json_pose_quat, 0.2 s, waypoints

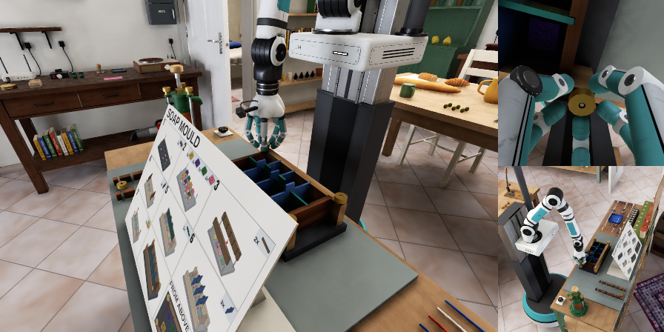R 397 109 109, 0 0 -100, -65 -76 0, 34, tips 0 -25 147, 24 -8 147, 15 20 147, -15 20 147, -24 -7 146. Base. Camera 782 674 441, -43 -74 -52, -86 50 0
{"arm": {"position": [0.397, 0.109, 0.109], "rotation": [0.000, 0.938, -0.346, 0.000], "gripper": 0.034, "thumb": [0.000, -0.025, 0.147], "index": [0.024, -0.008, 0.147], "middle": [0.015, 0.020, 0.147], "ring": [-0.015, 0.020, 0.147], "little": [-0.024, -0.007, 0.146]}, "base": [0.000, 0.000, 0.000]}

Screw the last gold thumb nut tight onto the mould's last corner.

{"arm": {"position": [0.396, 0.109, 0.129], "gripper": 0.023, "thumb": [0.000, -0.019, 0.147], "index": [0.019, -0.006, 0.147], "middle": [0.012, 0.015, 0.147], "ring": [-0.012, 0.016, 0.147], "little": [-0.020, -0.006, 0.146]}}
